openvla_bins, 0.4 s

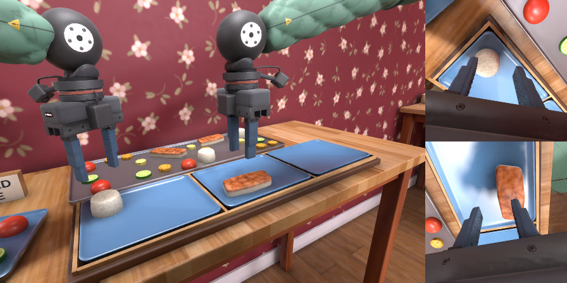R 60 14 461, 5 95 31, 50 24 -83, 44. L -207 46 403, 4 95 31, 45 -29 84, 53. Camera 1115, -5 -95 -31

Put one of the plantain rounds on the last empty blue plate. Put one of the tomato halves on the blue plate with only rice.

104 111 192 128 128 128 101 89 115 180 127 98 119 123
